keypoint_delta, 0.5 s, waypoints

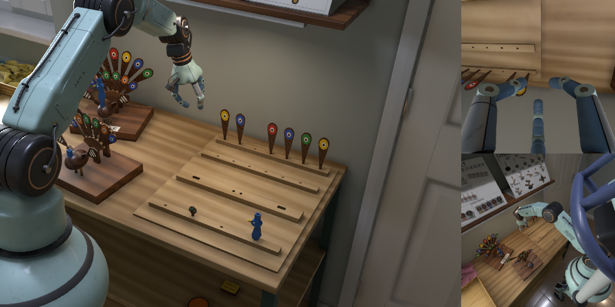R -88 732 1379, 24 97 11, -52 3 85, 43, tips 0 -29 146, 25 14 147, -26 15 147. Base. Camera 919, 2 56 83, 100 -3 0

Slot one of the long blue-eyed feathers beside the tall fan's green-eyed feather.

R658518494474511523466491528t500500500i500500500m500500500 B500500500
